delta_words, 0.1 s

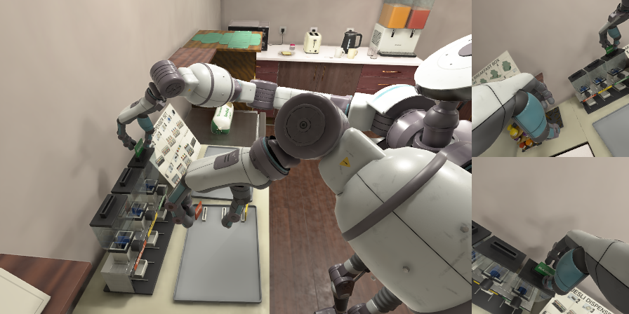R -323 497 749, -4 100 2, -100 -4 3, 27, tips 21 35 153, 34 82 155, 8 82 154. L -47 375 326, -16 99 0, 99 16 -3, 50, tips 21 -23 153, 34 -93 154, 9 -93 154. Base. Camera 867, 0 59 81, 100 -1 0

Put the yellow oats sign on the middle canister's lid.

R up 11 open 1t500499500i500500500m500500500 L right 0t500500500
